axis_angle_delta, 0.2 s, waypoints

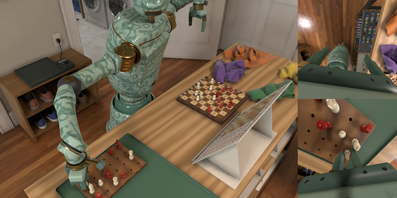R 273 -761 812, -1 0 -100, 50 -86 0, 24. L 263 428 947, 1 0 -100, 89 -46 1, 110. Base. Camera 742 -1084 1630, -38 67 -64, 88 47 -3

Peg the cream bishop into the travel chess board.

right position: 0.0 0.0 -0.3; rotation: -0.31 -0.95 0.06 0.1
left position: 0.0 0.0 0.0
